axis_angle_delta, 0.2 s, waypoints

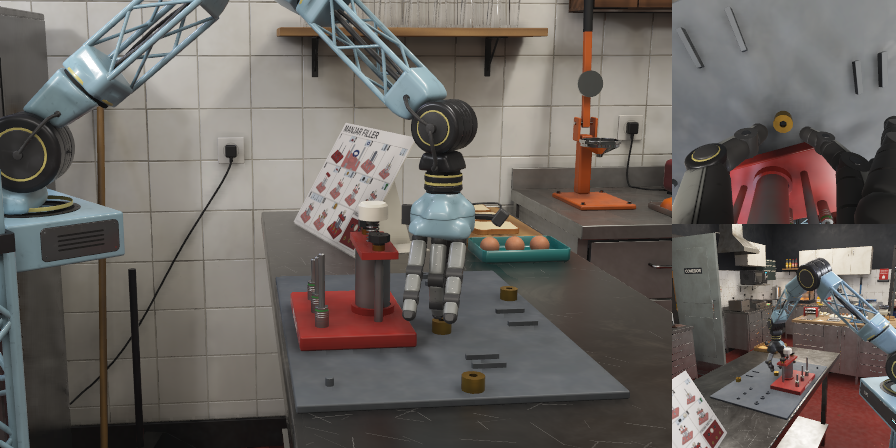R 492 -581 68, 0 0 -100, -81 -58 0, 43, tips 0 -34 176, 30 125 157, 0 32 178, -30 125 157. Base. Camera -505 -1506 465, 63 75 -20, 77 -64 0

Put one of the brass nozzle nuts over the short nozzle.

position: 0.1 0.0 -0.9; gripper: 4.3; thumb: 0.0 0.0 0.0; index: 0.0 0.0 0.0; middle: 0.0 0.0 0.0; ring: 0.0 0.0 0.0
base: 0.0 0.0 0.0
